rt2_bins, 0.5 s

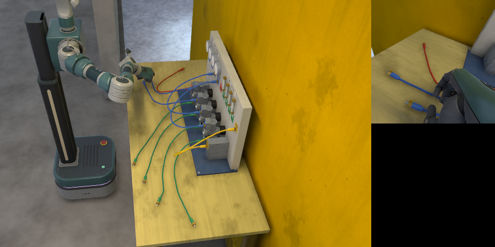R 426 0 56, -5 40 -91, 99 13 0, 7, tips 17 31 106, 18 63 108, 6 43 74, -10 40 66, -21 39 60. Base. Camera 345 -1707 1295, 14 72 -68, 99 -15 5

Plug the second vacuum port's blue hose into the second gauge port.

0 126 138 117 128 128 125 228 128 126 128 128 130 128 128 128 128 128 128 128 128 128 128 128 128 128
